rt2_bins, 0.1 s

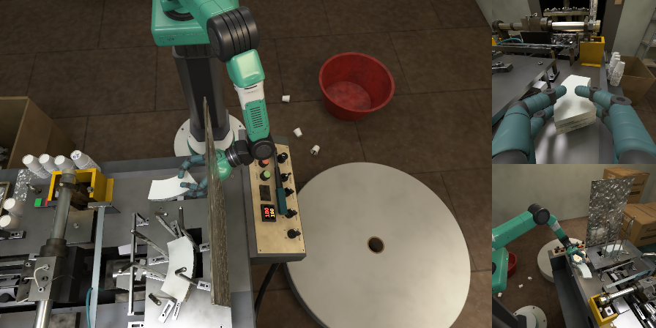R 621 -24 955, 24 -91 -33, -97 -26 0, 11, tips 19 -18 142, 18 9 140, -18 33 146, -18 -36 146. Camera 983 120 1832, -42 4 -91, 9 100 1

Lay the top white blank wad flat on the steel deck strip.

0 127 129 122 132 128 127 217 128 128 128 128 128 128 128 128 128 128 128 128
